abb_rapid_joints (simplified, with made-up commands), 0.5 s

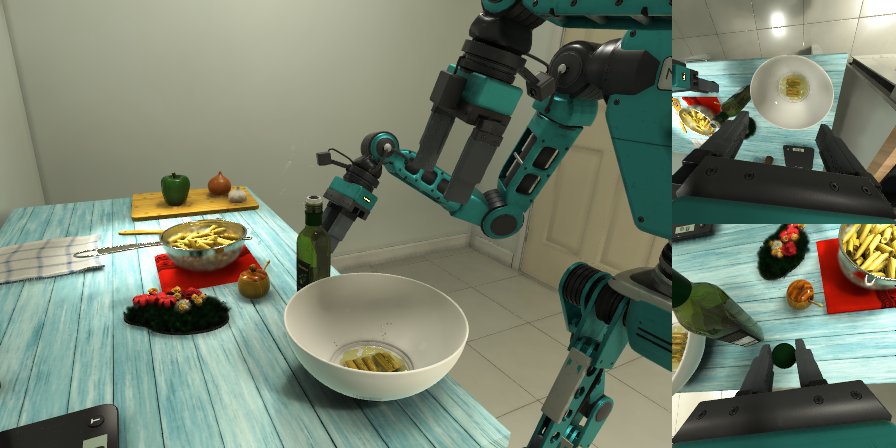R joints 3 18 26 111 -149 88 -20, 451 -407 102, 58 5 -82, 8 -100 0, 32. L joints 99 1 -86 89 -93 83 -106, 425 -120 295, 21 -20 -96, 26 95 -14, 94. Torso joints 212. Camera 772 294 418, -42 -84 -34, -90 44 2
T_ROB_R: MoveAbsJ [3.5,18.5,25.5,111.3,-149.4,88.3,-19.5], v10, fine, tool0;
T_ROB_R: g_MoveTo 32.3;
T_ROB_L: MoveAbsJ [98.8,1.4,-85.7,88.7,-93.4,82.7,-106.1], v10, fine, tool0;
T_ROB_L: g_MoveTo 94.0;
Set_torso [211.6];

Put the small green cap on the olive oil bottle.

T_ROB_R: MoveAbsJ [11.5,36.4,20.3,109.5,-123.6,98.4,-25.8], v200, fine, tool0;
T_ROB_R: g_MoveTo 0.0;
T_ROB_L: MoveAbsJ [88.2,2.3,-93.6,92.0,-120.1,54.1,-116.9], v200, fine, tool0;
